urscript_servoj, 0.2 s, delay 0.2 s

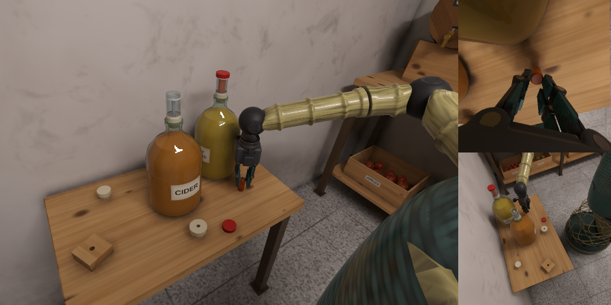R joints 97 28 72 106 92 74 -88, 687 3 64, 0 -1 -100, -26 -97 0, 23. Torso joints 472. Camera 51 296 656, 77 -28 -57, -27 -96 10
servoj([1.6908, 0.4908, 1.2561, 1.8469, 1.6026, 1.2996, -1.5421])
rq_move(202)
set_torso([0.472])

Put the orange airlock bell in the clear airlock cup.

servoj([1.7061, 0.4924, 1.2629, 1.8505, 1.6189, 1.3099, -1.5438])
rq_move(209)
